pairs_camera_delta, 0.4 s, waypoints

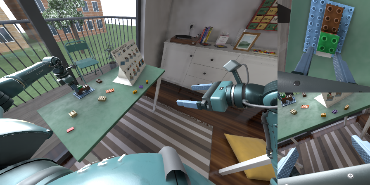R 199 9 372, -54 0 84, 73 -49 47, 110. L -453 -23 659, 8 67 74, 83 37 -42, 41. Base. Camera 481, 0 -75 -67

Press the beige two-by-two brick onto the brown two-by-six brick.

R: position x=+0 y=+0 z=+0 | L: position x=+4 y=-2 z=-30 rotation rx=+5.0 ry=+2.8 rz=-2.3 grip=+11 | base forward=+0 left=+0 turn_left=+0.0
